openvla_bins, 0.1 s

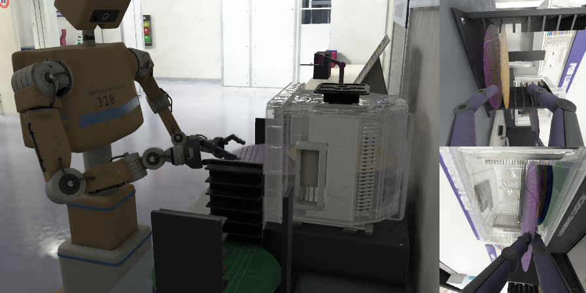R 40 9 1311, 99 -11 2, 10 95 29, 0, tips 0 26 142, 0 37 158. L 93 19 1833, 86 13 -49, -2 -96 -28, 54, tips 0 35 146, 0 -35 146. Base. Camera 1455, -2 -96 -29

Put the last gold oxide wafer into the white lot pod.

136 129 125 128 128 128 0 128 128 128 128 128 128 128 128 128 128 128 128 108 128 128 128 128 128 128 128 128 128
